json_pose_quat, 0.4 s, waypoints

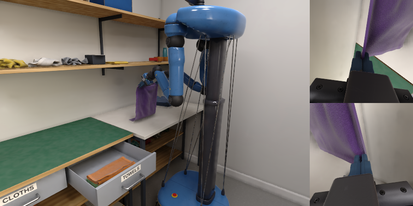R 467 -119 1128, 79 -2 -61, 61 -2 79, 4. L 474 105 1129, 80 -2 -60, -60 2 -80, 5. Base. Camera -557 1258 1383, 59 -77 -25, -79 -61 1
{"right": {"position": [0.467, -0.119, 1.128], "rotation": [0.316, 0.644, 0.625, 0.309], "gripper": 0.004}, "left": {"position": [0.474, 0.105, 1.129], "rotation": [0.310, -0.625, 0.642, -0.319], "gripper": 0.005}, "base": [0.000, 0.000, 0.000]}

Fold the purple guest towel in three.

{"right": {"position": [0.444, -0.118, 1.087], "rotation": [0.280, 0.662, 0.641, 0.270], "gripper": 0.007}, "left": {"position": [0.453, 0.107, 1.088], "rotation": [0.273, -0.638, 0.663, -0.281], "gripper": 0.000}}
